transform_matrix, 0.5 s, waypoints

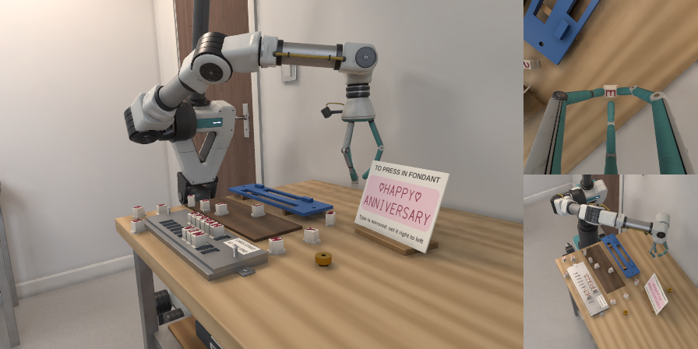R 627 216 74, 1 0 -100, -22 97 0, 23, tips 0 -19 199, 17 9 199, -14 9 198. Camera 1302 -501 268, -84 52 -19, 53 85 -4
matrix: -0.974 -0.225 0.011 0.627 -0.225 0.974 0.004 0.216 -0.012 0.002 -1.000 0.074; gripper: 0.023; thumb: 0.000 -0.019 0.199; index: 0.017 0.009 0.199; middle: -0.014 0.009 0.198

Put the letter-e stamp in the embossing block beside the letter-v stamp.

matrix: -0.596 -0.800 0.066 0.622 -0.800 0.599 0.039 0.074 -0.071 -0.030 -0.997 0.096; gripper: 0.008; thumb: 0.000 -0.014 0.198; index: 0.011 0.005 0.197; middle: -0.012 0.007 0.198
